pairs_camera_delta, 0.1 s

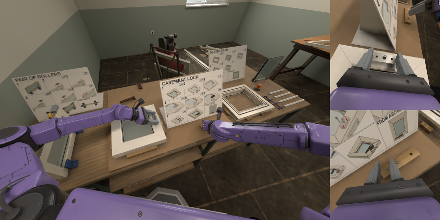R 258 75 680, 8 -7 99, 99 8 -7, 28. L -62 48 673, 77 18 62, 33 72 -61, 64. Base. Head 8 49. Camera 1496, 0 -65 -76

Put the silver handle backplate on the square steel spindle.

R: position x=+0 y=+0 z=+0 | L: position x=+0 y=+2 z=+2 rotation rx=-0.5 ry=+0.0 rz=+0.0 grip=-10 | head pan=+0.2 tilt=+0.0
